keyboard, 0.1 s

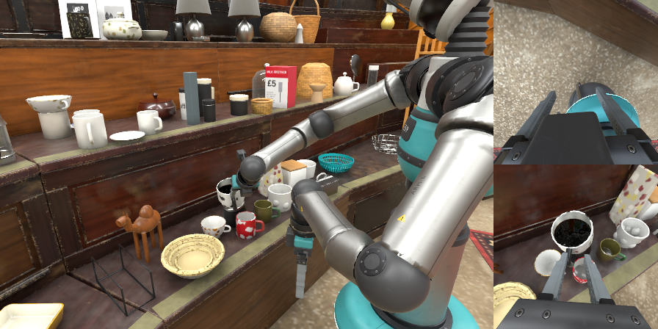R -34 458 929, -20 69 70, 97 5 24, 32. L 128 520 586, 0 100 0, 25 0 97, 80. Camera 631, 0 35 94, 100 1 0

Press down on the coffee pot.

R> x1
